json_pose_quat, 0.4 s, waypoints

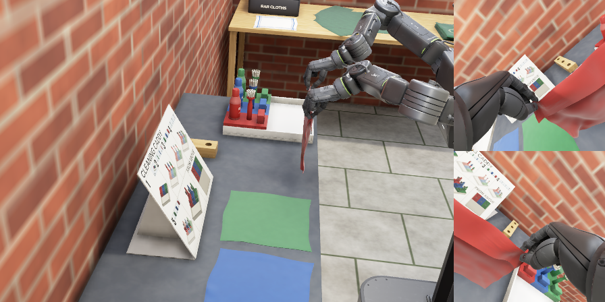R 539 -112 287, 26 0 -97, 97 0 26, 0, tips 15 31 104, 22 43 105, 5 41 105, -8 36 47, -18 36 43. L 541 110 286, 26 1 -97, -97 0 -26, 0, tips 13 -32 103, 20 -42 105, 4 -39 103, -8 -36 47, -18 -35 43. Base. Camera 637 1603 996, 9 -86 -50, -99 -13 4
{"right": {"position": [0.539, -0.112, 0.287], "rotation": [0.094, 0.702, 0.700, 0.092], "gripper": 0.000, "thumb": [0.015, 0.031, 0.104], "index": [0.022, 0.043, 0.105], "middle": [0.005, 0.041, 0.105], "ring": [-0.008, 0.036, 0.047], "little": [-0.018, 0.036, 0.043]}, "left": {"position": [0.541, 0.110, 0.286], "rotation": [0.094, -0.701, 0.701, -0.089], "gripper": 0.000, "thumb": [0.013, -0.032, 0.103], "index": [0.020, -0.042, 0.105], "middle": [0.004, -0.039, 0.103], "ring": [-0.008, -0.036, 0.047], "little": [-0.018, -0.035, 0.043]}, "base": [0.000, 0.000, 0.000]}

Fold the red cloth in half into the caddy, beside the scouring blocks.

{"right": {"thumb": [0.016, 0.059, 0.090], "index": [0.016, 0.029, 0.098], "middle": [0.003, 0.027, 0.097], "ring": [-0.009, 0.036, 0.047]}, "left": {"thumb": [0.016, -0.056, 0.091], "index": [0.015, -0.027, 0.098], "middle": [0.004, -0.028, 0.097], "ring": [-0.009, -0.036, 0.047], "little": [-0.018, -0.034, 0.043]}}
